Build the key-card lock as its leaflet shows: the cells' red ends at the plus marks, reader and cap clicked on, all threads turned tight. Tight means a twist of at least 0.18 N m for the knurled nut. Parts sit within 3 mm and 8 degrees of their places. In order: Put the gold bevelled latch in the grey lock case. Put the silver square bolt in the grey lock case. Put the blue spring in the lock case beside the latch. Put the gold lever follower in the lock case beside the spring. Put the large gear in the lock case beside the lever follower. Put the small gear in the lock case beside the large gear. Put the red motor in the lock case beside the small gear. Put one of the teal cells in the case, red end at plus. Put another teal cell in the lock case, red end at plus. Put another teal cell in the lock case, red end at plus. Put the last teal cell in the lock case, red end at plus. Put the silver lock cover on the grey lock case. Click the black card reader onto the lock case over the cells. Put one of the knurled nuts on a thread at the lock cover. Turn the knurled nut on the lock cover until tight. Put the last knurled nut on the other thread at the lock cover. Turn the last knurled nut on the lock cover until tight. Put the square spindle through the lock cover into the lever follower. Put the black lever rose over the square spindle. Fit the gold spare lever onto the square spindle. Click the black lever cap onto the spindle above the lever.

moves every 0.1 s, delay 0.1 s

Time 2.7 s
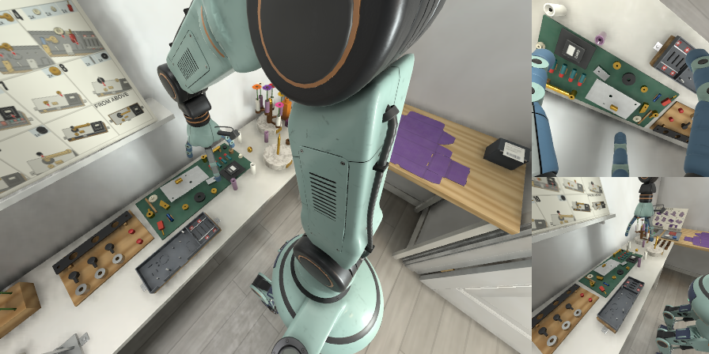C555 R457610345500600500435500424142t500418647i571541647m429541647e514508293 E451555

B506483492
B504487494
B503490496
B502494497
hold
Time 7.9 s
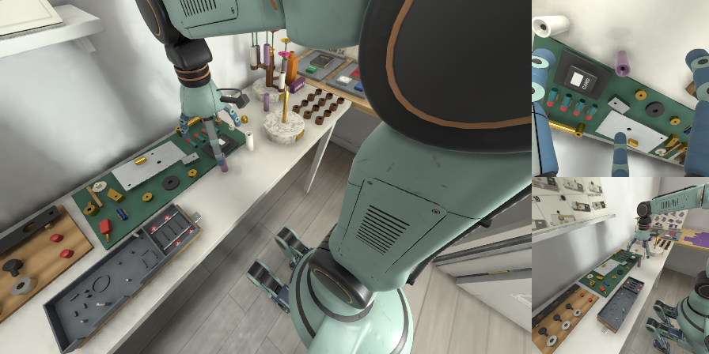C555 R467580337500600500435500424142t500418647i571541647m429541647e529505278 E451555

R500501500
hold
hold
hold
E509498
E533494
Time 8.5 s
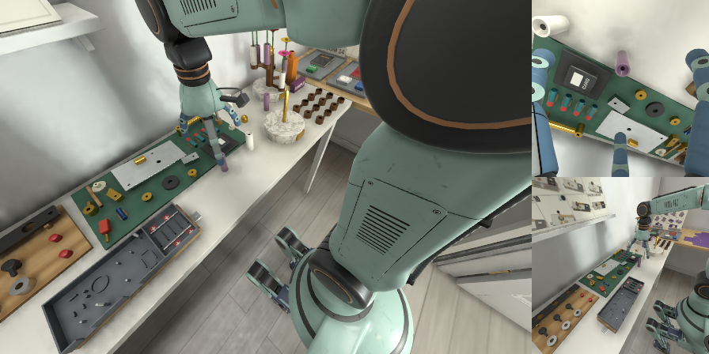C555 R467580337500600500434500425142t500418647i571541647m429541647e529505277 E451555

E566487
E600481
E623476
E632474
E626475
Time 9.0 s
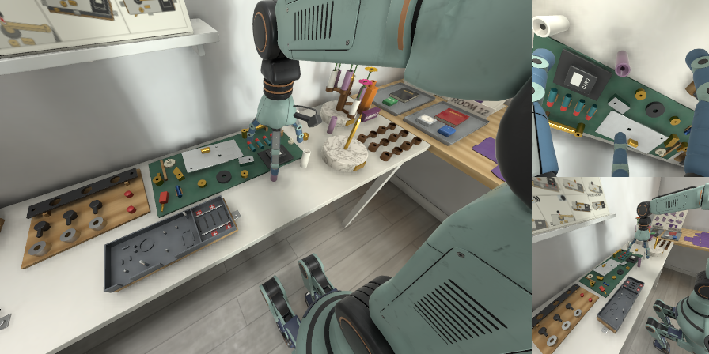C550 R522582339500600500406500466142t500418647i571541647m429541647e547507257 E481550

E604480
E570486
hold
hold
hold
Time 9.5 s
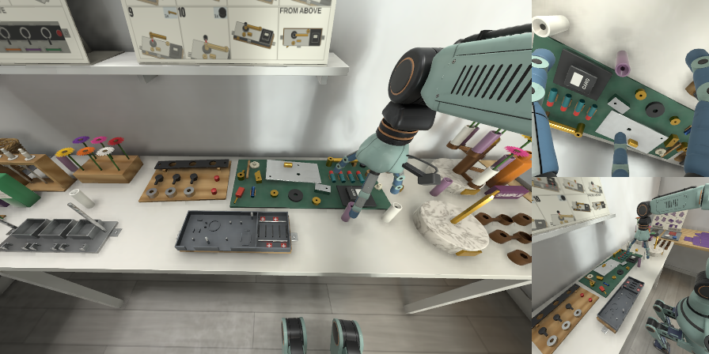C545 R561583322500600500400500504142t500418647i571541647m429541647e553508237 E502545

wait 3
Rt500501500i499500500m501500500
R499501501t500512500i490494500m510494500
R498502503
R497503504500499500500t500510499i491495499m509495499
R496503504500498500500t500507499i491495499m509495499
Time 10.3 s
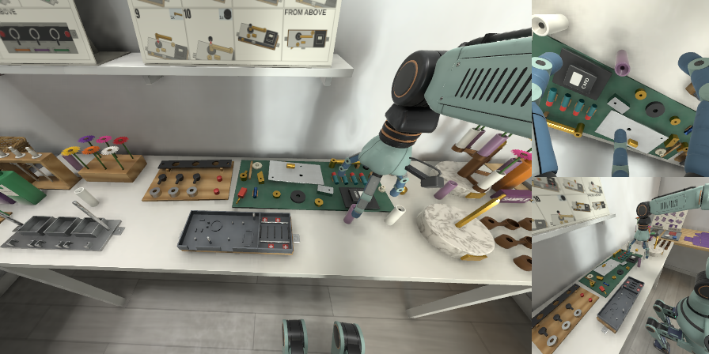C545 R560584322500600500400500504125t500429647i561535647m439535647e553509237 E503545

R495504505500497500500t500506500i490494500m510495500
R494505506500497500500t500505500i490494500m510494500
R493506507500497500500t500506500i489494500m511494500
R493506508501496500500t500507500i490494500m510494500
R492506509501496500500t500508500i490494500m510494500
